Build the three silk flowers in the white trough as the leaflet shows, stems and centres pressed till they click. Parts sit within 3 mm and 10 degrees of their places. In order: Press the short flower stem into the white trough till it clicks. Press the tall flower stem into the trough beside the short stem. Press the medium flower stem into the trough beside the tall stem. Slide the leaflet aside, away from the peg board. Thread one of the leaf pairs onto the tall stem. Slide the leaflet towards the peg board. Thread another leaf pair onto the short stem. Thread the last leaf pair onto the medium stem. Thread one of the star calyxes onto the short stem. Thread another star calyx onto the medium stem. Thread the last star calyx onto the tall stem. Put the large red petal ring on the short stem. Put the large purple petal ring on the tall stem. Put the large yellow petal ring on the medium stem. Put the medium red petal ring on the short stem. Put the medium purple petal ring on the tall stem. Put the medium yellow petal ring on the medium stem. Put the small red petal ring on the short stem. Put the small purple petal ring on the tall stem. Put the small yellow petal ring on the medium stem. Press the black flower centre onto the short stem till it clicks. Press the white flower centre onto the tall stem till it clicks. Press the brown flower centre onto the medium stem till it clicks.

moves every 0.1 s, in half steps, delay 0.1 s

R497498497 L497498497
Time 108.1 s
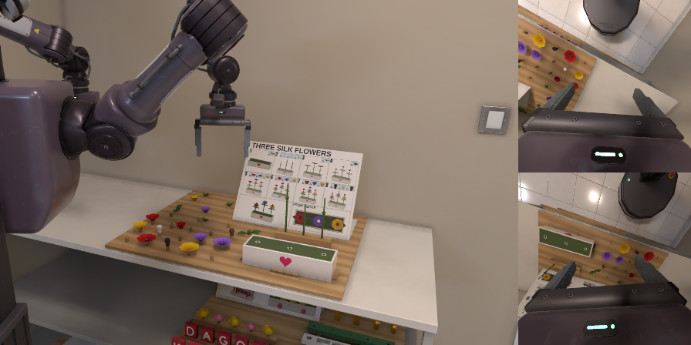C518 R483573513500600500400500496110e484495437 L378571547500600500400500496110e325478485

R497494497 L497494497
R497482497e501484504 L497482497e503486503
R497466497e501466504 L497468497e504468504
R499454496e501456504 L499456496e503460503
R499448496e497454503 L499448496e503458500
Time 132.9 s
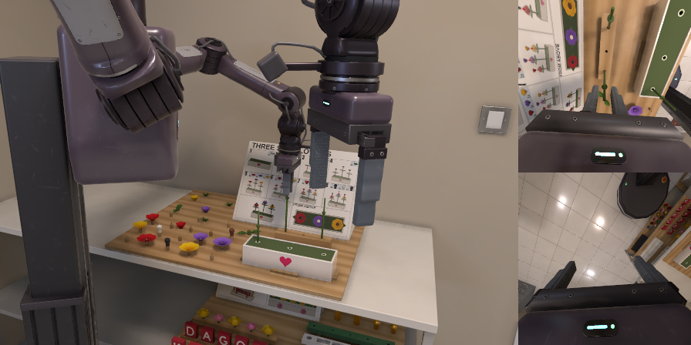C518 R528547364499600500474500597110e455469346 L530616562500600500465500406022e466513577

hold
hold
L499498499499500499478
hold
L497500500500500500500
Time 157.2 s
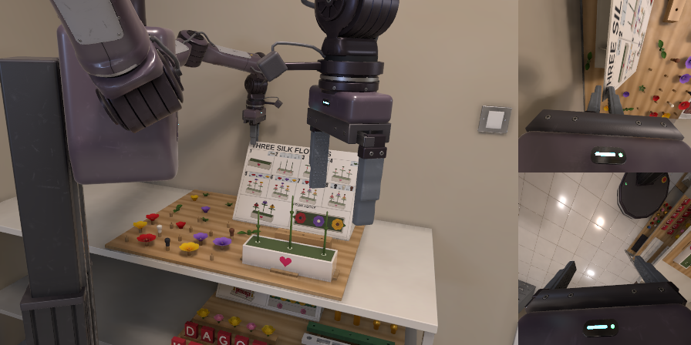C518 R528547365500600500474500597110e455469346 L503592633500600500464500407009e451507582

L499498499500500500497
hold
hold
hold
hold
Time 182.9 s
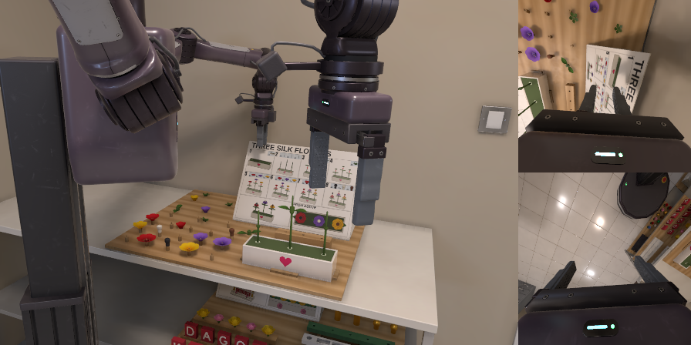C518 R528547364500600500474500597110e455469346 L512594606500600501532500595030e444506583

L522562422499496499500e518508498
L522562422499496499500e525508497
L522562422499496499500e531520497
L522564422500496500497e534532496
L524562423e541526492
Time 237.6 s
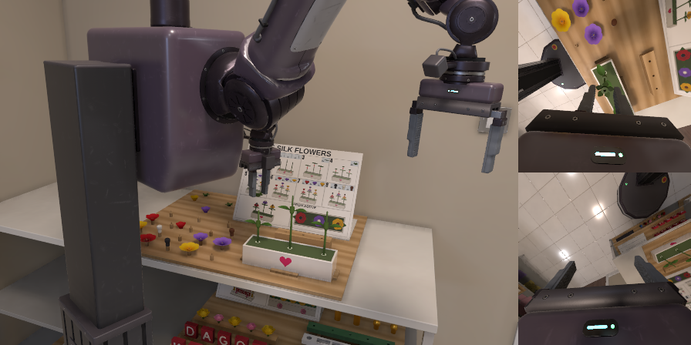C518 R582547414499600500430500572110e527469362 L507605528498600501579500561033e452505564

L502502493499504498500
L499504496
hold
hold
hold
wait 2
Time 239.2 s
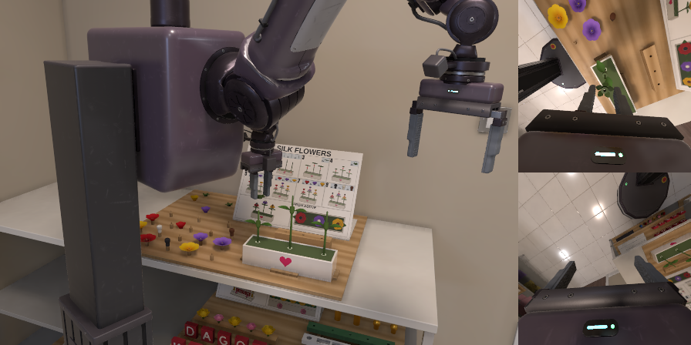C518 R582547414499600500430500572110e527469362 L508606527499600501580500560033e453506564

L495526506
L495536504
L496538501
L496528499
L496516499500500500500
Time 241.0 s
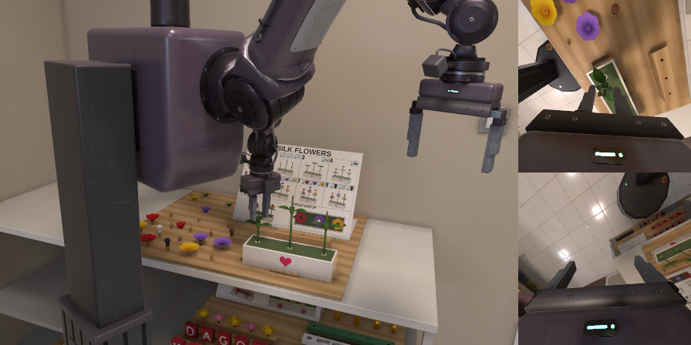C518 R582547414499600500430500572110e527469362 L508623528498600501580501560034e457516563

hold
L496500501
hold
hold
hold
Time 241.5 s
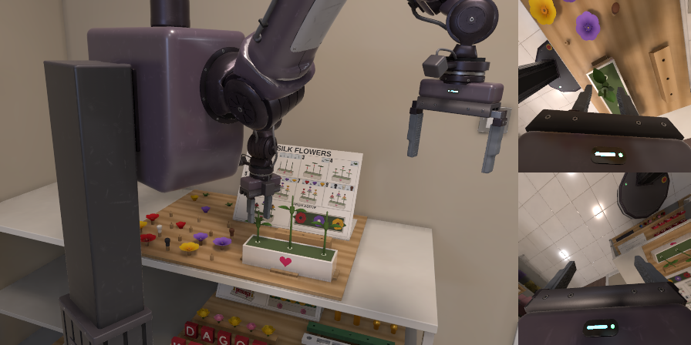C518 R582547414499600500430500572110e527469362 L508623528499600501580501560046e457516563

L498480501
L498460501
L495450504
L491454511500500500504
L484474530499494498500
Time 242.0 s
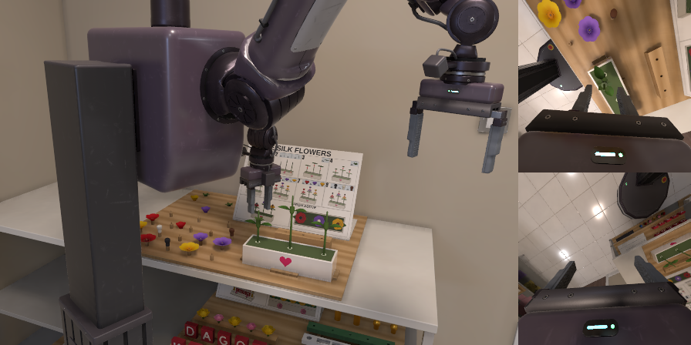C518 R582547414499600500430500572110e527469362 L507614529499600501580500560046e453511564

L476496551497486497500
L467510575497480497500e436500518
L461516590499478496500e431502515
L458516595499478496500e426508512
L457518593496478495500e431512509
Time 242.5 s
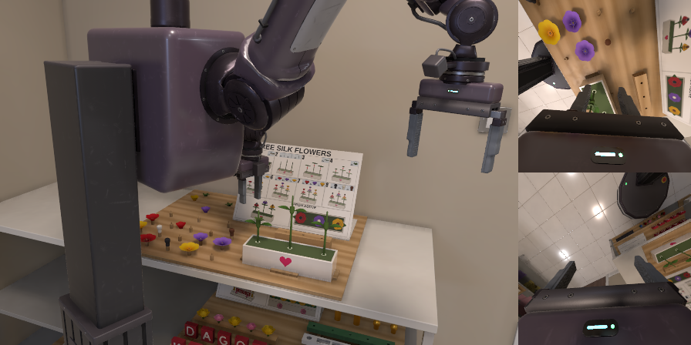C518 R582547414499600500430500572110e526470363 L499616550502600499568499573050e435511569

L459516592496478495500
L457518593499478496500
L460518594499476496500
L460516594499476496500
L459516592498478494500
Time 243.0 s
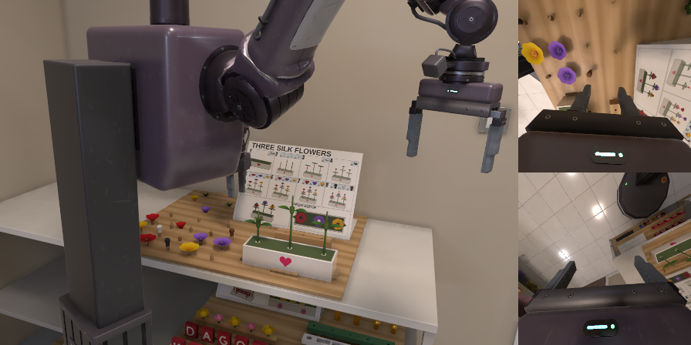C518 R582547414499600500430500572110e527469362 L488621576506600497550499587050e419515569

L460516594498478494500
L460516594499478496500
L462516593499476496500
L466516594498472494500
L475516596498468494500
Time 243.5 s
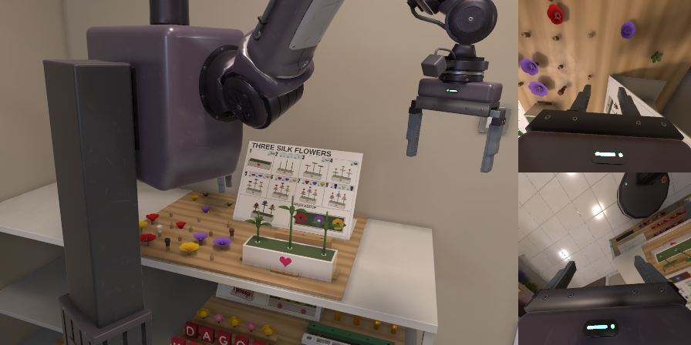C518 R582547414500600500430500572110e527469362 L477626603512599497528500596050e415519569

L484516599498474494500
L495514598499482496500
L505512591501484497500
L510512579501484497500
L509508558501488497500
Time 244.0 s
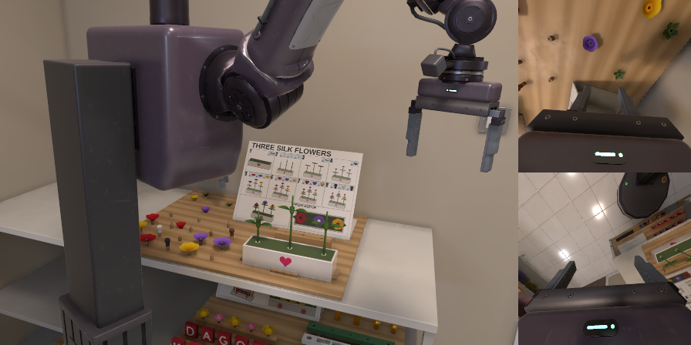C518 R582547414500600500430500572110e527469362 L476631629516599498508501600050e434528569

L510502539501492497500e565534486
L506498519e538522488
L501496504502498499500e517512495
hold
hold
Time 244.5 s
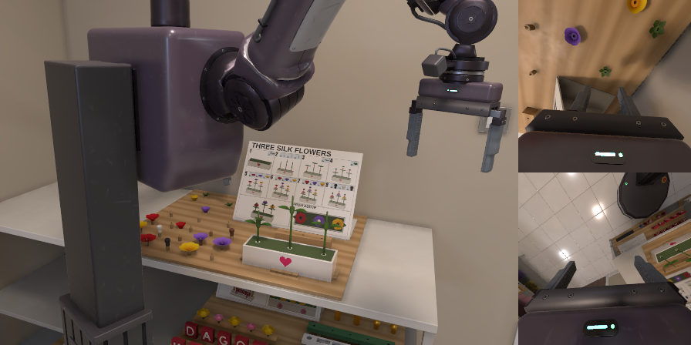C518 R582547414500600500430500572110e526469362 L478631635518598499505500600050e442533567

hold
hold
hold
L500498492
L500496492
hold
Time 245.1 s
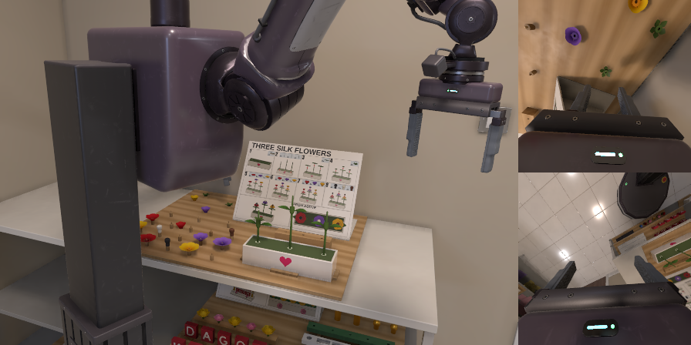C518 R582547414500600500430500572110e526469362 L478632634517598499505500600050e441532567

hold
hold
R499504498 L499504496
R499516498e506516505 L497516497e508522498
R497534497e504534505 L497532497e506538498
R497544499e505542503 L497542497e508550498
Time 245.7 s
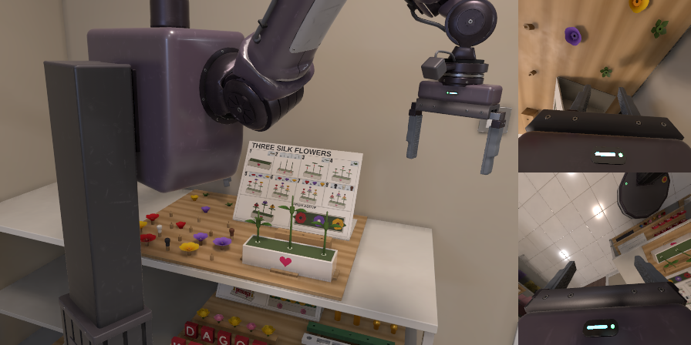C518 R582550414500600500430500572110e527473362 L478635634517598499505500600050e441537567

R499546498e509542501 L499546498e511552496
R499546498e509542501 L499544498e511550496
R499536498e503538503 L499534496e504542499
R497520497e500528506 L498518494e499526503
R497504497
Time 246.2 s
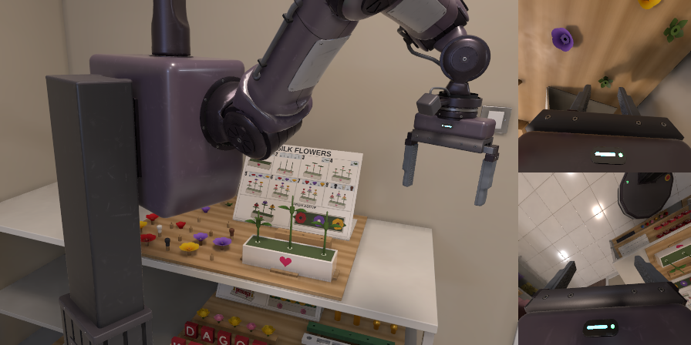C518 R582562414499600500430500572110e526484362 L478646634517598499505500600050e441548567

hold
hold
L499500496
hold
L499504498500500500497
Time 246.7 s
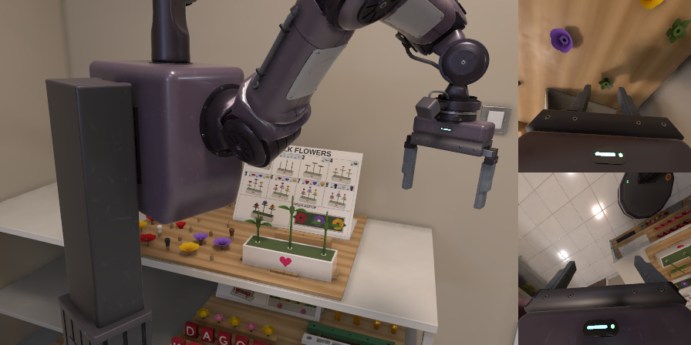C518 R582562414500600500430500572110e526484362 L478646634517598499505500600050e441548567

L500512500502500499496
L502520499
L504528499
L504528499
L503520497
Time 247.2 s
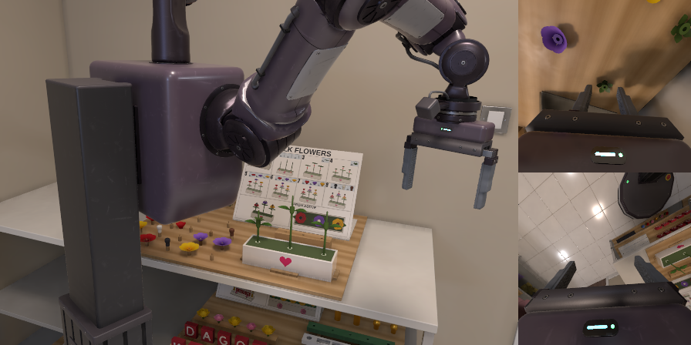C518 R582562414500600500430500572110e526484362 L479652635518598499505500600046e447555564

L501512496
hold
L497498497501500502497
L497496497501500502496
hold
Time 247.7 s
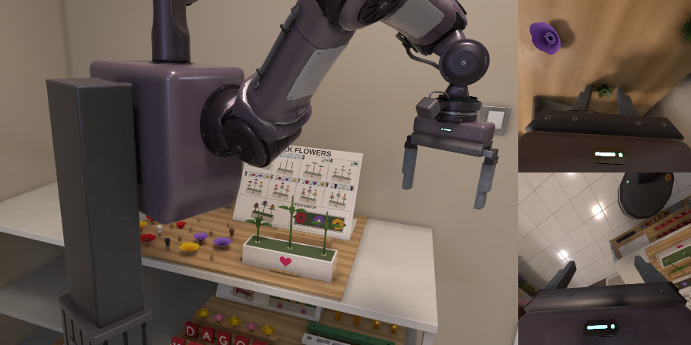C518 R582562414500600500430500572110e526484362 L480655635517599499505500600046e449557563

hold
L497498497499498498497
hold
L496496495500500500497
hold
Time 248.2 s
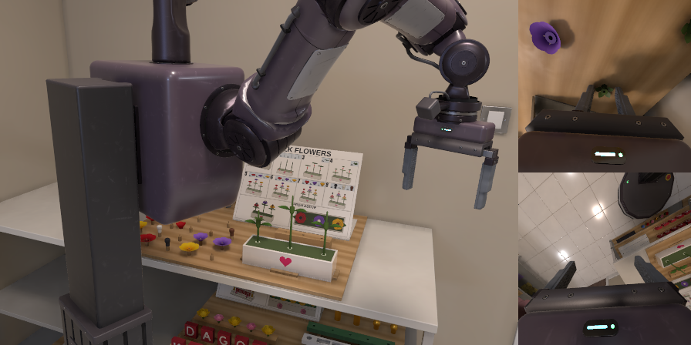C518 R582562414500600500430500572110e526484362 L480655635517598499504500600036e448557563

L499498496500500500497
L499498496
L499498496502500499497
hold
L496498495500500500500
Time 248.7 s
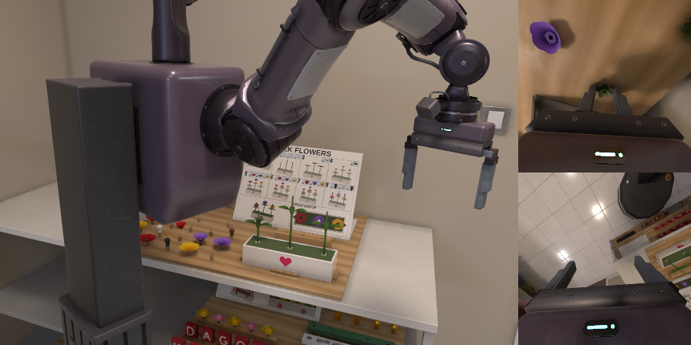C518 R582562414500600500430500572110e526484362 L480655635517598500504499600033e448557563

hold
hold
L499494496
L497490497
L497478497
L494468495
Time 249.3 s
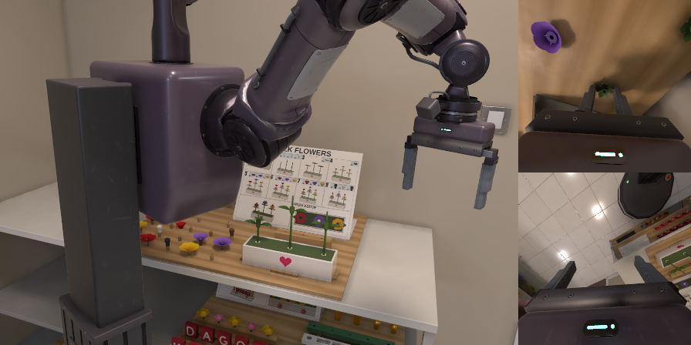C518 R582562414500600500430500572110e526484362 L480653635517599500504500600033e447555564

L493452490500502500500
L491438484500504500500
L490424476500506500500
L491416465500510500500
L494410454498514501500
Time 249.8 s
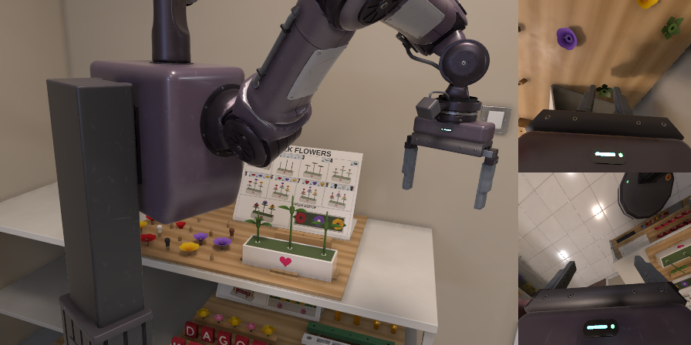C518 R582562414500600500430500572110e526484362 L478637632517599500508499600033e430538570

L499412442498516501500e439442500
L509420433498518501500e444446496
L516428424498520501500e460462493
L528438416498522501500
L538452413498522501500
